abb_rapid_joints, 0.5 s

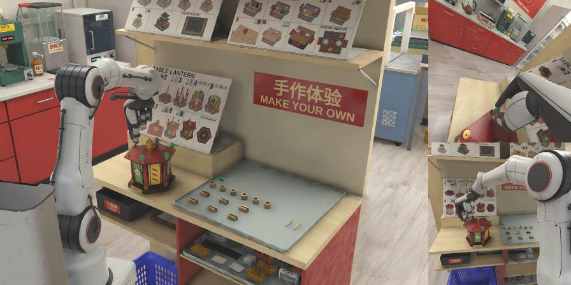R joints 2 12 96 18 53 -68, 671 82 171, -1 3 -100, 82 57 1, 1, tips 19 51 176, 23 82 178, 9 64 89, -14 61 79, -31 60 72. Torso joints 453. Base. Camera -814 -572 831, 90 21 -39, 22 -97 0
MoveAbsJ [2.1,12.1,95.9,18.0,53.3,-67.7], vmax, fine, tool0;
g_MoveTo 0.8;
Set_thumb [19.0,51.0,175.9];
Set_index [23.3,82.4,177.9];
Set_middle [9.2,63.8,88.8];
Set_ring [-14.0,61.0,79.0];
Set_little [-31.2,59.9,71.7];
Set_torso [453.1];
Set_base [0.0,0.0,0.0];

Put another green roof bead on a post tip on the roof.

MoveAbsJ [2.3,12.0,96.1,18.2,53.3,-68.1], vmax, fine, tool0;
g_MoveTo 0.5;
Set_thumb [20.5,62.8,172.2];
Set_index [24.9,71.7,174.5];
Set_middle [9.1,63.7,89.0];
Set_ring [-14.2,61.4,78.6];
Set_little [-30.3,59.3,72.1];
Set_base [-0.1,-0.1,0.0];
